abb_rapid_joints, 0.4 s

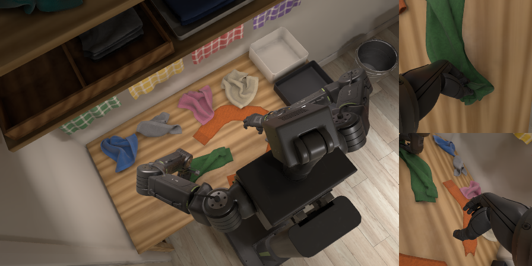R joints 44 53 -98 123 4 -51 69, 357 -117 952, 0 0 -100, 87 50 0, 50, tips 13 8 105, 18 71 105, 3 71 105, -10 71 102, -23 72 91. L joints 63 33 -129 79 71 -50 11, 336 276 826, -48 62 -62, -38 49 79, 0, tips 12 -29 105, 19 -40 105, 4 -41 105, -11 -40 102, -24 -42 92. Torso joints 935. Base. Camera -42 253 2288, 36 -11 -93, -51 -85 -10
T_ROB_R: MoveAbsJ [44.3,53.0,-97.7,122.6,3.9,-51.4,68.8], vmax, fine, tool0;
T_ROB_R: g_MoveTo 50.1;
T_ROB_R: Set_thumb [12.8,8.2,104.5];
T_ROB_R: Set_index [18.0,71.0,105.3];
T_ROB_R: Set_middle [3.1,70.8,105.5];
T_ROB_R: Set_ring [-10.4,71.1,102.4];
T_ROB_R: Set_little [-23.3,72.3,91.3];
T_ROB_L: MoveAbsJ [63.0,32.7,-129.2,78.6,71.4,-49.9,11.2], vmax, fine, tool0;
T_ROB_L: g_MoveTo 0.0;
T_ROB_L: Set_thumb [12.3,-28.6,105.4];
T_ROB_L: Set_index [19.2,-39.7,104.8];
T_ROB_L: Set_middle [4.1,-40.7,105.3];
T_ROB_L: Set_ring [-10.6,-40.5,102.4];
T_ROB_L: Set_little [-24.0,-42.2,91.9];
Set_torso [935.5];
Set_base [0.0,0.0,0.0];

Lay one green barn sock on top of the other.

T_ROB_R: MoveAbsJ [44.4,53.0,-97.6,122.6,4.0,-51.4,68.7], vmax, fine, tool0;
T_ROB_R: g_MoveTo 50.0;
T_ROB_R: Set_thumb [12.9,8.3,104.5];
T_ROB_R: Set_index [18.0,70.9,105.3];
T_ROB_R: Set_middle [3.2,71.1,105.6];
T_ROB_R: Set_ring [-10.3,71.3,102.4];
T_ROB_R: Set_little [-23.2,72.9,91.1];
T_ROB_L: MoveAbsJ [61.5,35.2,-125.3,80.3,68.5,-52.5,10.8], vmax, fine, tool0;
T_ROB_L: g_MoveTo 25.9;
T_ROB_L: Set_thumb [12.2,-20.9,104.1];
T_ROB_L: Set_index [17.5,-58.3,105.2];
T_ROB_L: Set_middle [3.2,-60.5,104.1];
T_ROB_L: Set_ring [-10.4,-57.2,102.8];
T_ROB_L: Set_little [-24.1,-57.6,92.6];
Set_base [0.0,-0.2,0.0];
